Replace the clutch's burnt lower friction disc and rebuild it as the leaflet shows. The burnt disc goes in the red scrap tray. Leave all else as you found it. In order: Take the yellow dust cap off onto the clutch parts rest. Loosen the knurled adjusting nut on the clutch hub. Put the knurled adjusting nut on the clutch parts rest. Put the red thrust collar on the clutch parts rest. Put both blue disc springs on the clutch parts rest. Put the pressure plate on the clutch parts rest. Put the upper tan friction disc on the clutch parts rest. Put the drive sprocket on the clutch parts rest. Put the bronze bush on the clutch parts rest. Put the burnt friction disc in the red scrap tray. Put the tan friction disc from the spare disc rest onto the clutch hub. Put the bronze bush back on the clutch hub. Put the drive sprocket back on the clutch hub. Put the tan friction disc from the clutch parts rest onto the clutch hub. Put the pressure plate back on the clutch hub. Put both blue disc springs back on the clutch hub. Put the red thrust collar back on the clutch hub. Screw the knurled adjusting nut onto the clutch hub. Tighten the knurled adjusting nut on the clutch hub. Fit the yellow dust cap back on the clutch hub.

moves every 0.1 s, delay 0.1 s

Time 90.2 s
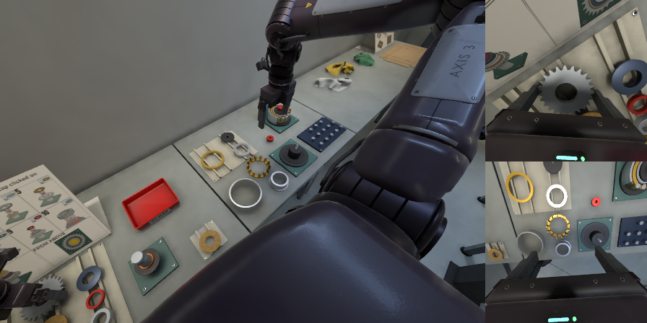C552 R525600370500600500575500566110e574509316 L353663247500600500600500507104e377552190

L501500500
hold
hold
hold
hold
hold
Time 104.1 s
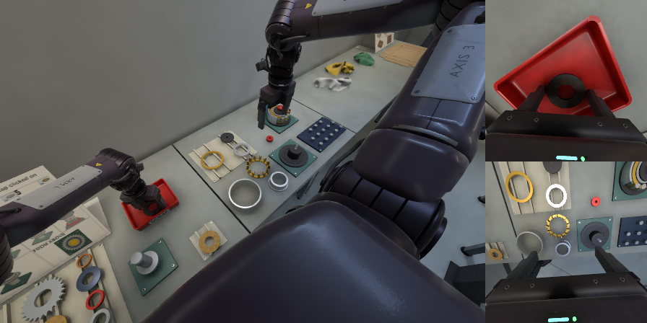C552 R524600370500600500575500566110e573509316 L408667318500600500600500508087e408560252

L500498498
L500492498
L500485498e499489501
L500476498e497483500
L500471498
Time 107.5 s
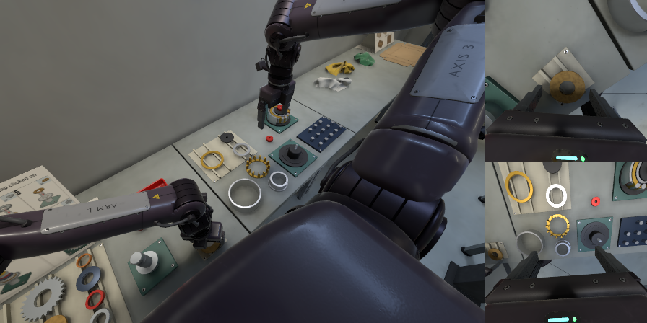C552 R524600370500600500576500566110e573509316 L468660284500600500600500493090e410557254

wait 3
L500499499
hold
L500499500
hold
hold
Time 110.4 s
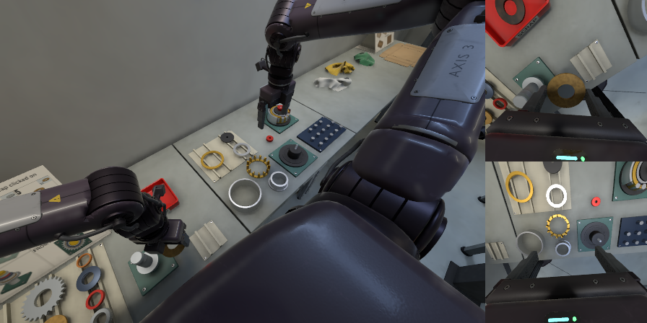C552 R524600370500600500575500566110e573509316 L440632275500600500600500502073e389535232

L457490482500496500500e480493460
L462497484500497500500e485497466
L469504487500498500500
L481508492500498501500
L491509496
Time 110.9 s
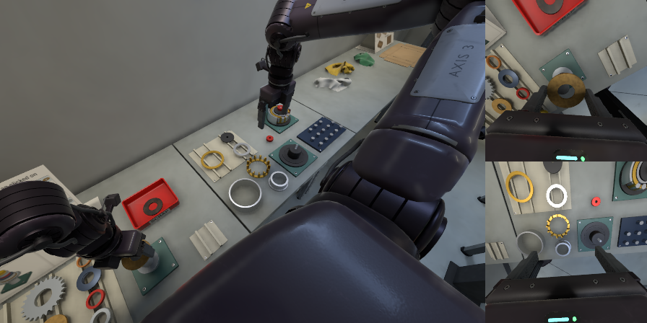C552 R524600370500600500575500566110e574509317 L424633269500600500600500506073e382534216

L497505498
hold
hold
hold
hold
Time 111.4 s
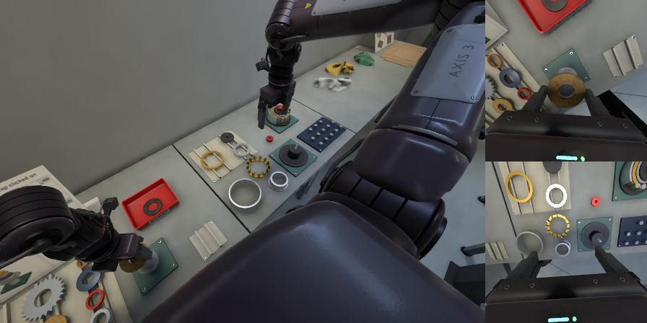C552 R524600370500600500576500566110e573509316 L423634268500600500600500507073e381535216

hold
L500501499
L501503499
L501505499
L500508499
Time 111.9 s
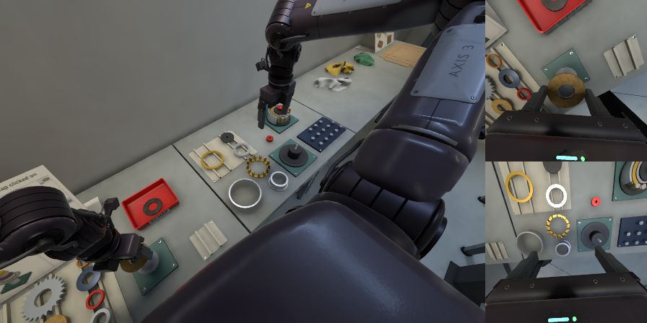C552 R524600370500600500575500566110e573509316 L423636268500600500600500507073e381536216

L500514498
L500521499
L500528499
L499532499
L499527499e502514508
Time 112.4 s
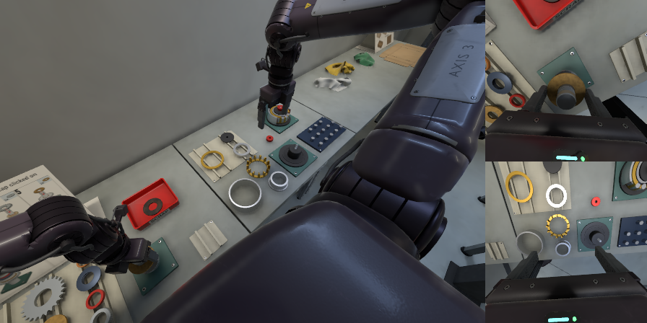C552 R524600370500600500575500566110e573509316 L423649268500600499600500507073e381544220

L500518499501500500517e502509506
L500509499e501506503
L499504499e500502501
hold
hold
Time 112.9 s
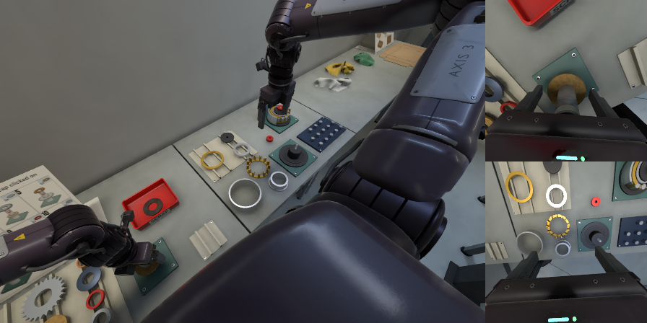C552 R524601370500600500575500566110e573509317 L423655269500600500600500507090e382547221

hold
hold
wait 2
L500494498
L500487498
L500475499
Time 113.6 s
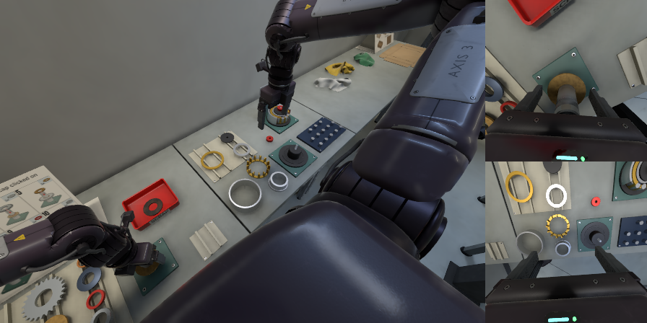C552 R524601370500600500575500566110e573509316 L423652268500600500600500506090e382545220

L501466498
L501461498
L498462498499500500468e501478492
L489470499e500481489
L477481500e498489485
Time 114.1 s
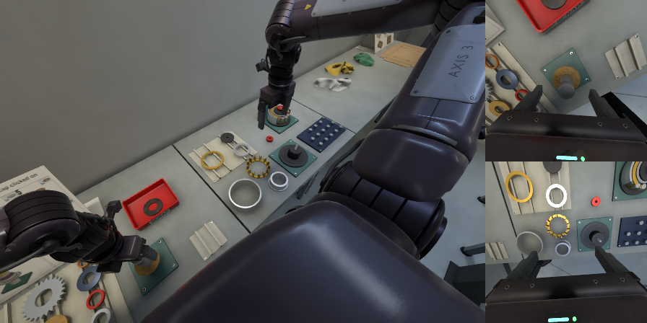C552 R524600370500600500575500566110e573509316 L422634269500600500600500506090e381534214

L463493500e496496482
L453503500
L450509501
L450514501
L450518501
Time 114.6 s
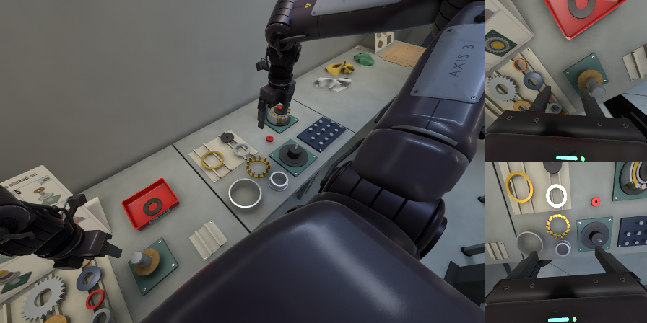C552 R524600370500600500575500566110e574509317 L400634270500600499600500506058e379535205

L451522500
L453526500e499510505
L456531501e500513511
L465534501e500517512
L474535500e501519514
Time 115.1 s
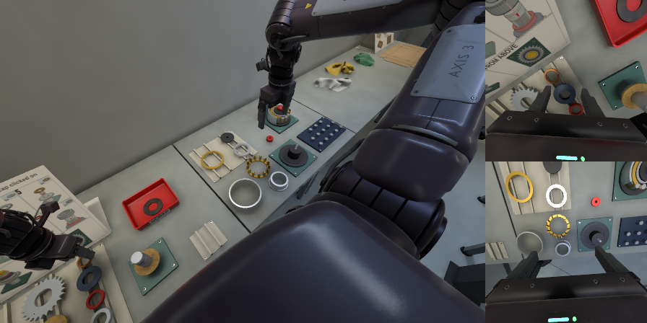C552 R524600370500600500575500566110e574509316 L373650271500600499600500506058e378542207

L485528500e500521509
L495518500e500518505
L500508498e499510502
L501501499
hold
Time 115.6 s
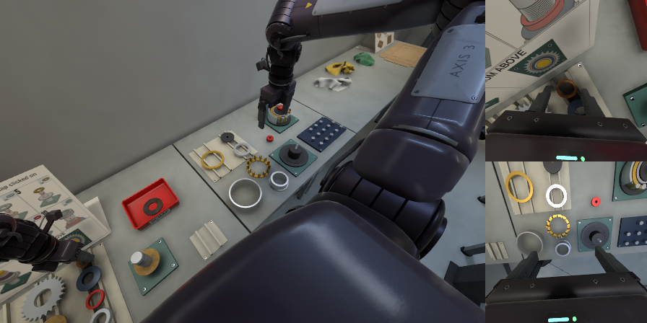C552 R524600370500600500575500566110e574509316 L368659271500600499600500506058e378549209

hold
L500505499
L500510499501500500472
L501508499
L500503498
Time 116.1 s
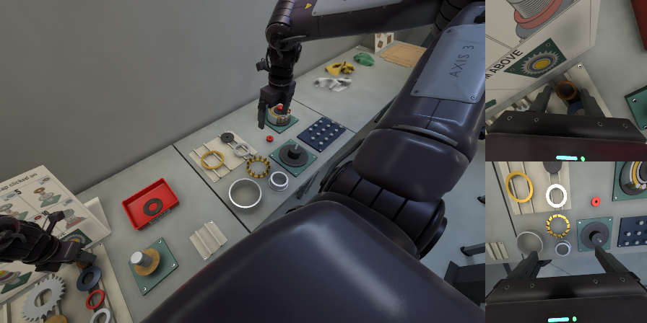C552 R524600370500600500575500566110e574509316 L368663271500600500600500506058e378551209

L500500499
hold
L501500499500500500460
L500500499500500500490
L500499499500500500490
L500493498500500500490
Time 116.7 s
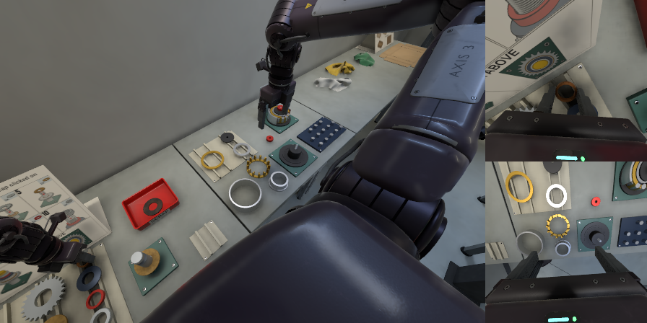C552 R524600370500600500575500566110e574509316 L368663271500600500600500506041e378551210

L502485498
L507473498
L515464498
L525462498e500482494
L534465497e501482496
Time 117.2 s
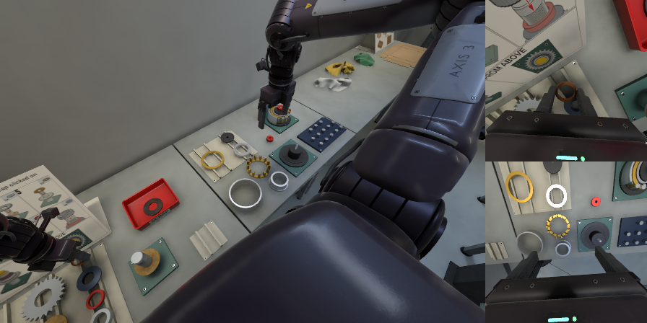C552 R524600370500600500575500566110e574509316 L375648271500600501600500506041e378544204

L540469497
L544474497
L547478497
L549481497
L551484497e504492515
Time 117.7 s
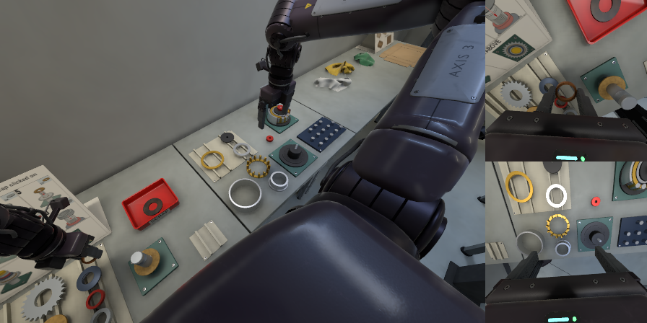C552 R524600370500600500575500566110e574509316 L397635270499600500600501507041e378538204

L551488497e506488520
L548495497e508487524
L542502497e508494524
L527507497
L513509497
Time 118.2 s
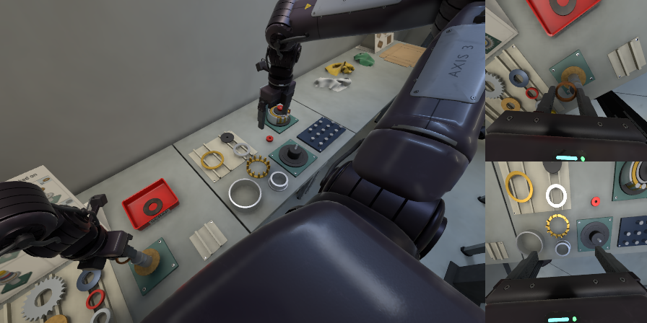C552 R524600370500600500575500566110e573509316 L421632269499600500600501506041e381534215

L504506498
hold
hold
hold
L500501499
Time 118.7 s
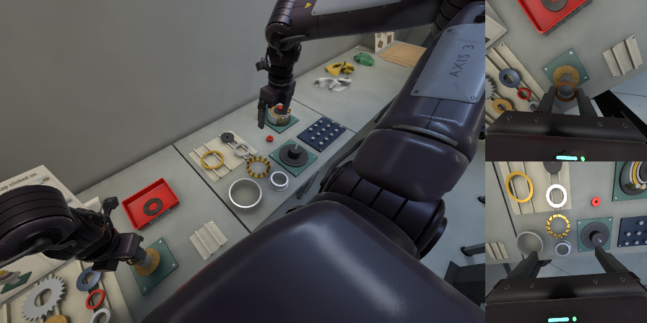C552 R524600370500600500575500566110e574509316 L424634269500600500600500507041e382535216

L500503499
L500505498
L500508498
L500513498
L500519499
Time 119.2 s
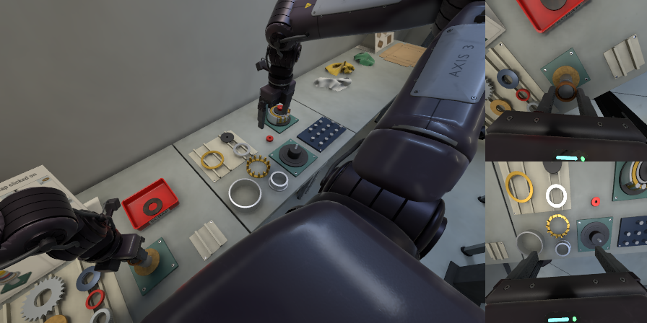C552 R524600370500600500575500566110e573509316 L423637268500600500600500506041e381537217

L500526499
L499530499e502515510
L499525499
L500517498500500500517
L500509498
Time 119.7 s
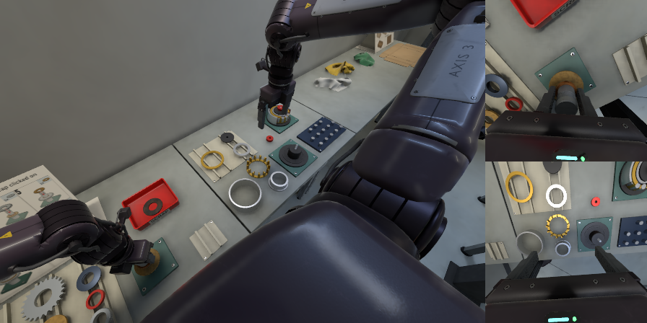C552 R524600370500600500575500566110e573509316 L423651268500600500600500506041e382545220

L500503499
L500501499
hold
hold
hold
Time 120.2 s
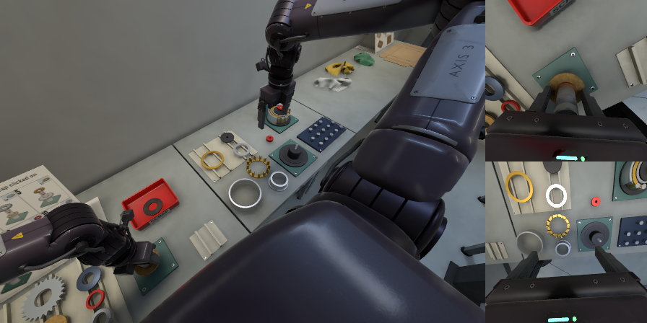C552 R524600370500600500575500566110e573509316 L423653268500600499600500506058e382546221

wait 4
L500499498
hold
hold
L500495498
L500488498
L500477499
L500467499
L500463499e500478492
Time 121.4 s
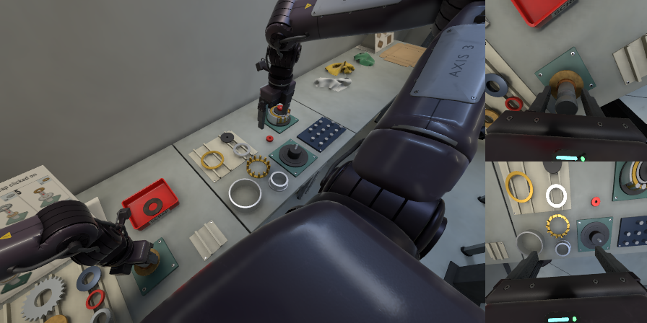C552 R524600370500600500575500566110e573509316 L423646268500600500600500506058e381541218

L499465498500500500540e500479491
L490472495500500500540e498485485
L480481492500500500540e496490479
L467491488500500500540e494495472
L458498486500500500540
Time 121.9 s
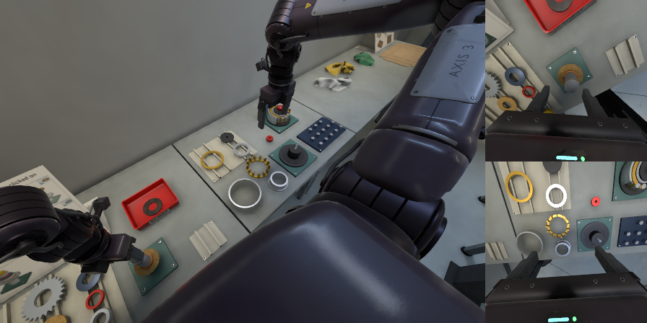C552 R524600370500600500575500566110e573509316 L415630265500600500600500506085e379533207

L454503485
L453506484
L454508485
L454510485e499505481
L454513484e499505483
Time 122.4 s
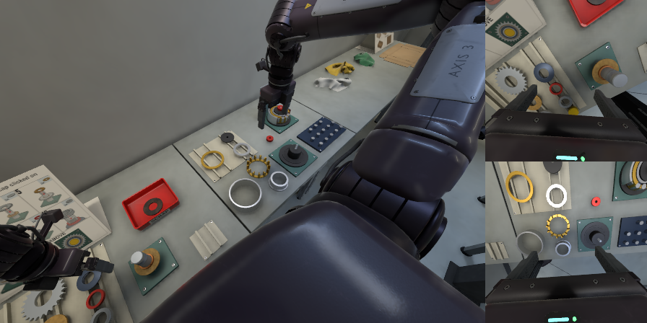C552 R524600370500600500575500566110e574509317 L392634259500600500600500506110e378536191

L454515485e499507487
L454518485
L455520485e499514495
L457523485e498517497
L460526487
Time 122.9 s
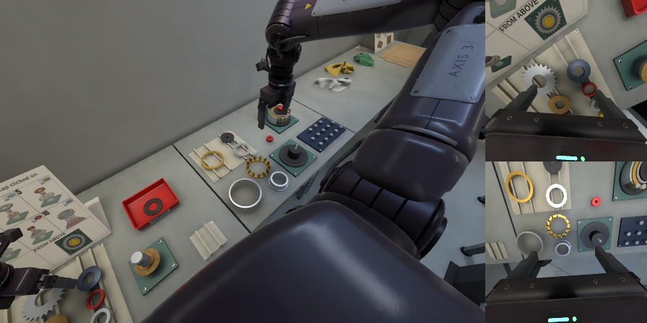C552 R524600370500600500575500566110e574508317 L366643251500600500600500506110e377542185

L467529489
L476530491e499519510
L487523495
L496515498
L499507499
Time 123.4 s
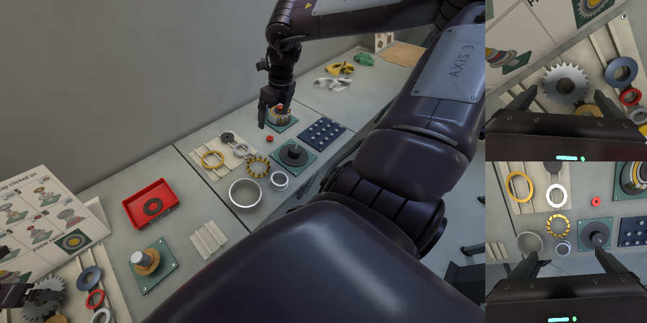C552 R524600370500600500575500566110e574509316 L352658247500600500600500506110e377549188

L501502499
hold
hold
hold
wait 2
L501499500
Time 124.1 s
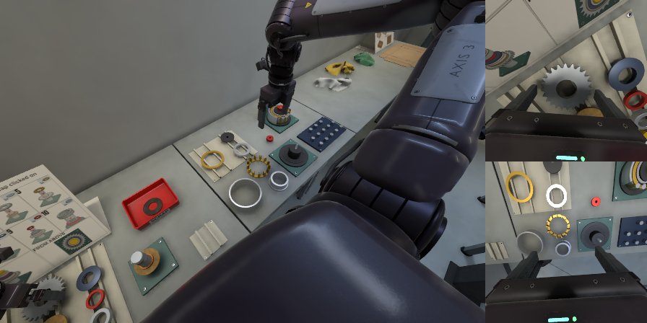C552 R524600370500600500575500566110e574509316 L352659247500600500600500506110e376550189

hold
hold
hold
L501506499
L501511499500500500483
L500509499
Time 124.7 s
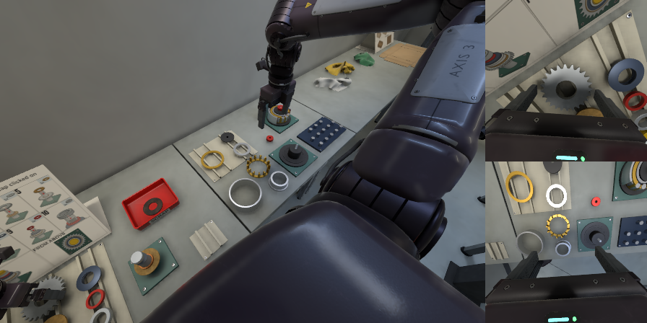C552 R524600370500600500575500566110e574509317 L352661247500600500600500506110e376551190

L500504499
hold
hold
L501499499500500500490
L501499499500500500490
L501496499
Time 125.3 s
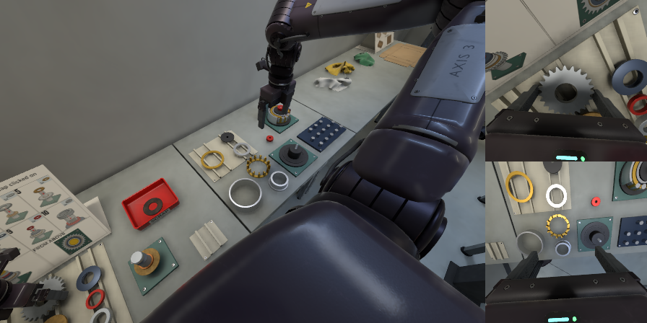C552 R524600370500600500575500566110e574509316 L352663247500600500600500507104e376551190

L500490499
L504479501
L512468503
L521462506
L531464508
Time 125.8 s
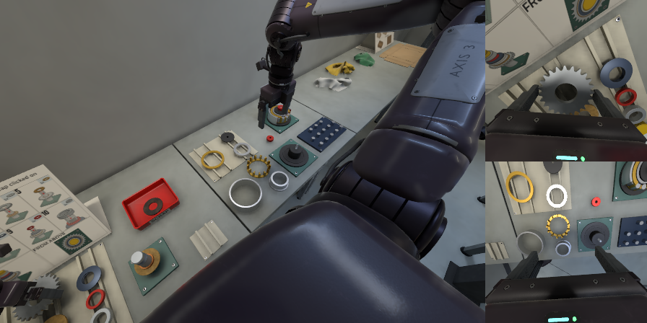C552 R525600370500600500575500566110e574509316 L357651249500600500600500506104e377547186

L538470510e501487501
L542475512
L543478513
L544480513
L545482513
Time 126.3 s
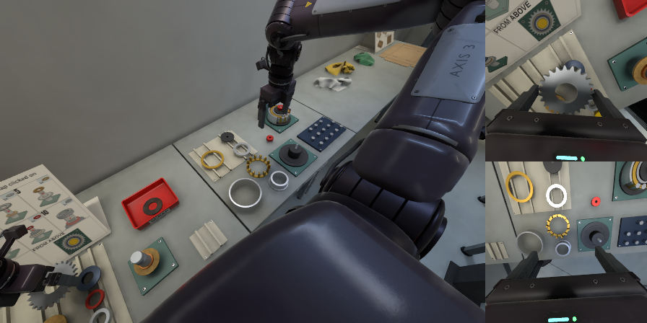C552 R524600370500600500575500566110e574509316 L382636256500600500600500507104e377542187

L546484513
L547487513e501488526
L547489513e503483531
L547490514e504489533
L548493513e505495534
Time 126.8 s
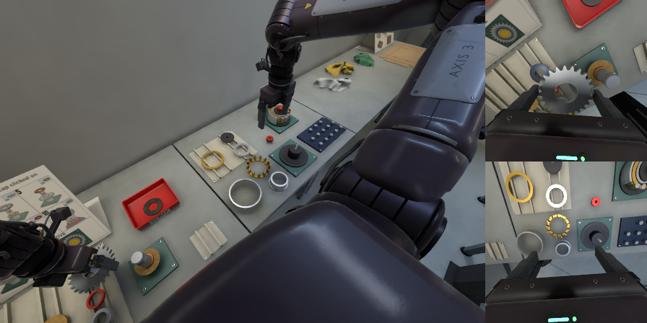C552 R524600370500600500576500566110e574509317 L405632263500600500600500507104e378537200

L544498512e506498534
L538502510e506501531
L528506506e505504524
L515508503e504505516
L505506501
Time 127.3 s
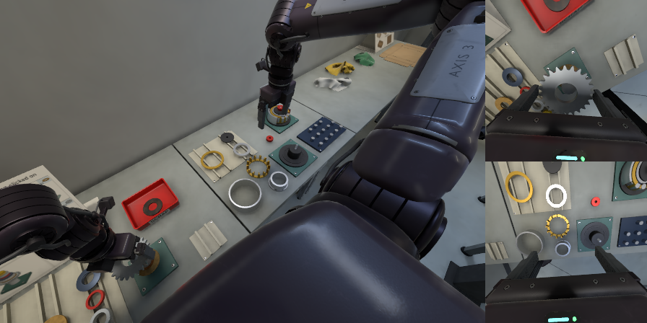C552 R524600370500600500575500566110e573509316 L423634268500600499600500506104e381537215

L501502499
L500499498
hold
hold
hold
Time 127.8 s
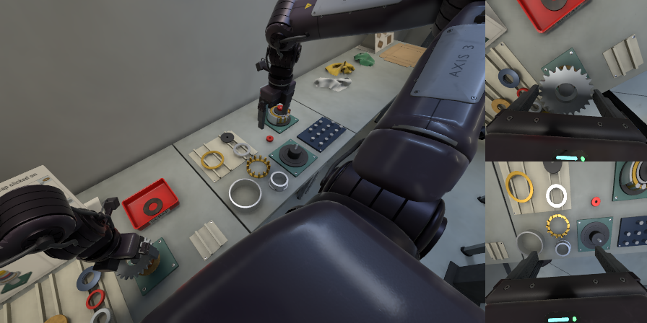C552 R524600370500600500575500566110e574509316 L424635269500600500600500506104e381538215

hold
hold
L499498498
hold
hold
hold
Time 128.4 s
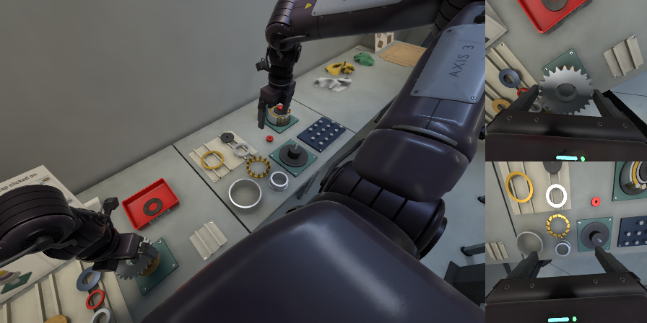C552 R524600370500600500575500566110e574509316 L423635268500600500600500506104e381538215

L501500498
L500502498
L500504499
L500506499
L500511498
L500516498
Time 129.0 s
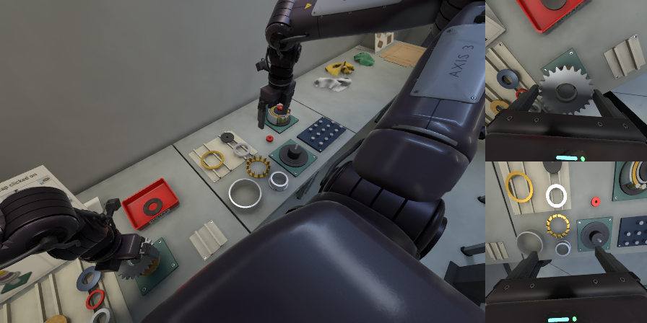C552 R524600370500600500575500566110e573509316 L423638269500600500600500506104e381540216

L500522499
L500525499
L500521498
L500513498e501506504
L500507498e501502503
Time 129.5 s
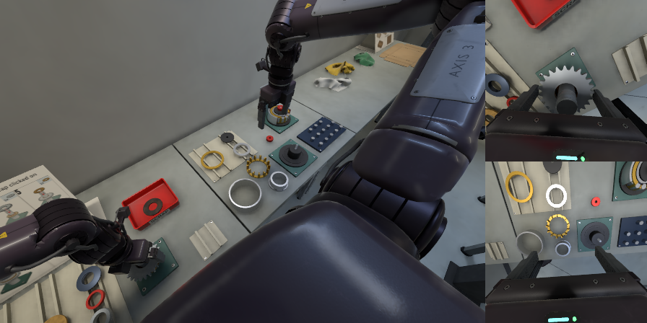C552 R524600370500600500575500566110e574509316 L423650268500600499600500506104e381547219

L500505498e501501503
L501504499
L500504499
hold
hold
